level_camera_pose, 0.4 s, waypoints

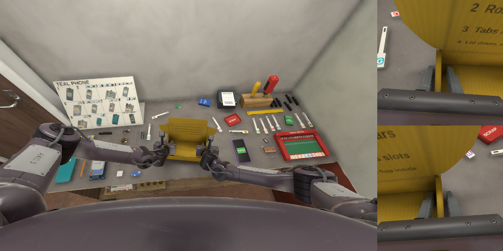R 100 787 370, 7 71 70, 100 0 -10, 25. L -111 784 387, 9 71 70, 99 0 -13, 26. Base. Head 0 57. Camera 1612, 0 84 54, 100 0 0
R525697342507571570600500490025 L472696347509571570599500487026 B500500500 E500500

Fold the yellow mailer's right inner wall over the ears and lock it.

R525695342507571570600500490065 L472694346509571570599500487029 E501500
